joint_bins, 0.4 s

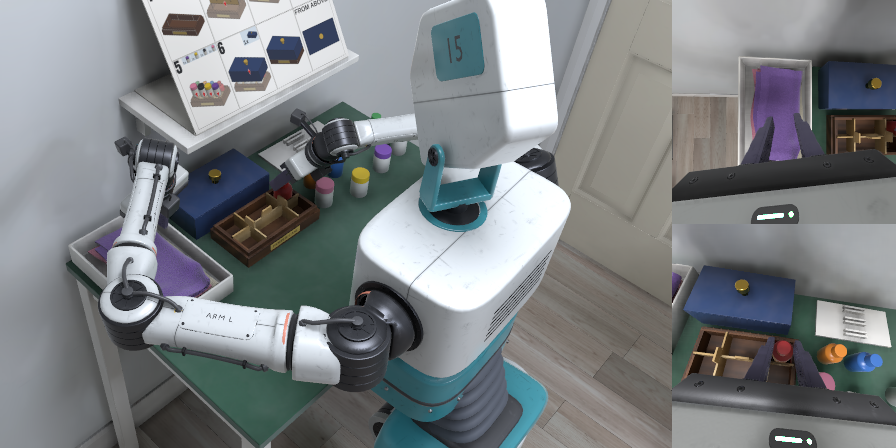R joints 64 43 -73 111 -141 82 -112, 564 -181 87, 58 -3 -81, -5 -100 0, 36. L joints 87 34 -83 85 78 -79 -122, 602 150 142, 30 -12 -95, 10 -98 15, 37. Torso joints 327. Base. Camera -263 754 1194, 41 -58 -70, -76 -64 8

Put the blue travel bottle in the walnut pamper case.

135 132 133 139 137 139 129 78 128 128 128 128 128 128 128 74 128 128 128 128
